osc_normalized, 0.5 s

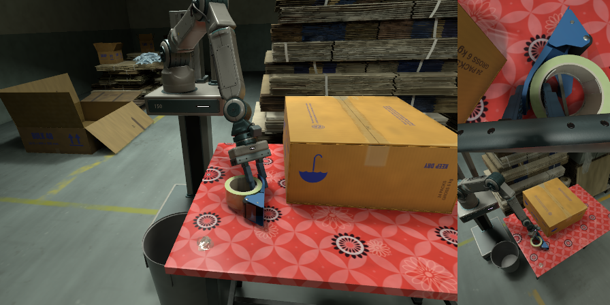R 604 386 795, 44 30 -85, 57 -83 0, 27. Camera 1268 409 1214, -89 -14 -43, -14 99 -4

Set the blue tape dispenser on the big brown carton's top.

[-0.075, 0.012, 0.617, 0.001, 0.007, 0.018, 1.00]
